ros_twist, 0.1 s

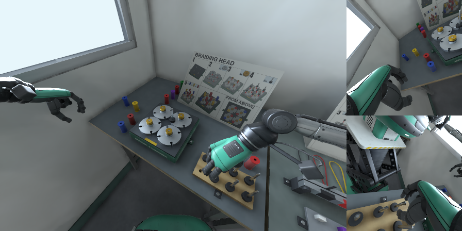R 291 -140 77, -1 1 -100, -33 94 1, 32, tips 15 23 124, 23 70 126, 6 70 125, -10 41 66, -22 39 60. L 467 388 157, 0 0 -100, -96 26 0, 38, tips 15 -20 124, 24 -73 125, 6 -73 126, -10 -40 66, -21 -39 60. Base. Head 1 36. Camera 155 2 468, 71 1 -71, 2 -100 0

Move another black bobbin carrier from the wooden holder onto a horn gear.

right_twist: {linear: {x: -0.003, y: 0.004, z: -0.060}, angular: {x: 0.00, y: 0.00, z: 0.00}}
right_gripper: {position: 0.031}
right_thumb: {thumb_x: 0.000, thumb_y: 0.000, thumb_z: 0.000}
right_index: {index_x: 0.000, index_y: 0.000, index_z: 0.000}
right_middle: {middle_x: 0.000, middle_y: 0.000, middle_z: 0.000}
right_ring: {ring_x: 0.000, ring_y: 0.000, ring_z: 0.000}
right_little: {little_x: 0.000, little_y: 0.000, little_z: 0.000}
left_twist: {linear: {x: 0.000, y: 0.000, z: 0.000}, angular: {x: 0.00, y: 0.00, z: 0.00}}
left_gripper: {position: 0.038}
left_thumb: {thumb_x: 0.000, thumb_y: 0.000, thumb_z: 0.000}
left_index: {index_x: 0.000, index_y: 0.000, index_z: 0.000}
left_middle: {middle_x: 0.000, middle_y: 0.000, middle_z: 0.000}
left_ring: {ring_x: 0.000, ring_y: 0.000, ring_z: 0.000}
left_little: {little_x: 0.000, little_y: 0.000, little_z: 0.000}
cmd_vel: {linear: {x: 0.000, y: 0.000}, angular: {z: 0.00}}
head: {pan: 0.00, tilt: 0.00}
